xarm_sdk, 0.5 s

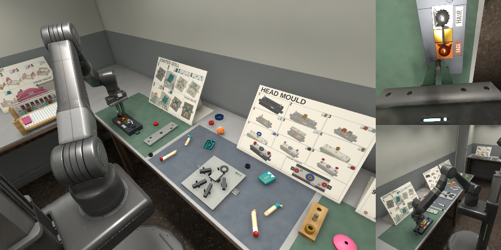R 395 512 59, 1 0 -100, -100 0 -1, 11. Base. Camera 35 -532 687, 50 62 -60, 72 -69 -11
arm.set_servo_cartesian([394.8, 511.6, 59.4, -179.5, 0.0, -90.2])
arm.set_gripper_position(83)
base.move(0.0, 0.0, 0.0)

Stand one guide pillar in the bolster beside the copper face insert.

arm.set_servo_cartesian([394.0, 510.9, 56.1, -179.5, -0.2, -90.2])
arm.set_gripper_position(176)
